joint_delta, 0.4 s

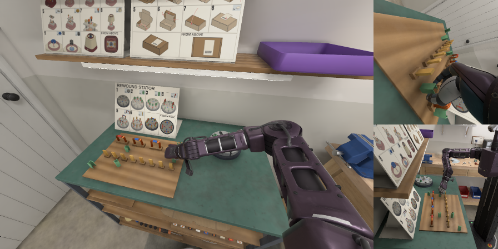R joints 86 32 -111 109 37 -39 22, 511 2 904, 45 -13 -89, 26 96 0, 13, tips 13 21 105, 13 57 105, 5 36 62, -8 34 56, -18 33 50. Torso joints 685. Base. Head -7 39. Camera 136 -13 1417, 77 -10 -63, -13 -99 0

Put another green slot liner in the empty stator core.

R500500500500500500500492t500506500i500495500m500500500r500500500l500500500 B500500500 E501501
